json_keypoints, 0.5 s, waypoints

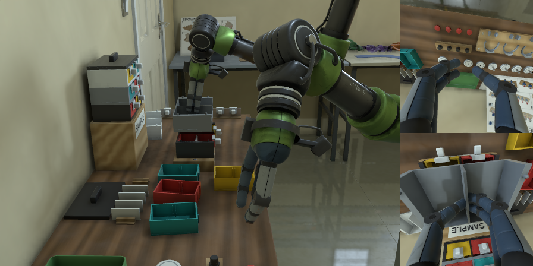R 541 -251 163, 18 11 -98, -2 99 11, 0, tips 0 -7 144, 12 8 146, -12 8 146. L 410 425 216, 25 0 -97, -2 100 -1, 21, tips 0 19 145, 12 -19 147, -12 -19 147. Base. Camera 449 987 542, 6 -94 -35, -100 -5 -3
{"right": {"points": [519.6, -263.8, 280.6, 540.9, -260.7, 162.2, 540.6, -240.8, 164.3], "thumb": [0.0, -6.6, 144.1], "index": [11.5, 7.5, 146.2], "middle": [-11.5, 7.8, 146.1]}, "left": {"points": [380.9, 425.0, 332.1, 409.9, 445.6, 215.6, 410.8, 404.4, 215.9], "thumb": [0.0, 19.4, 145.0], "index": [11.5, -18.9, 146.8], "middle": [-11.5, -19.0, 146.8]}, "base": [0.0, 0.0, 0.000]}

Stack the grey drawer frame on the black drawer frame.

{"right": {"points": [513.6, -267.1, 253.3, 535.1, -261.7, 134.9, 534.9, -241.9, 137.5], "thumb": [0.0, 20.5, 127.1], "index": [11.5, -18.4, 131.2], "middle": [-11.5, -18.2, 131.1]}, "left": {"points": [380.8, 424.9, 332.2, 409.8, 445.5, 215.7, 410.6, 404.3, 216.0], "thumb": [0.0, 19.0, 145.0], "middle": [-11.5, -19.1, 146.9]}, "base": [0.0, 0.1, 0.000]}
